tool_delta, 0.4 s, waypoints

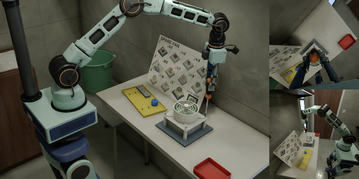R 330 696 1140, -1 100 -1, 14 0 -99, 31. Base. Camera 955, 0 54 84, 100 0 0

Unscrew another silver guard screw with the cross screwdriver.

R501501504500500500469 B500500500
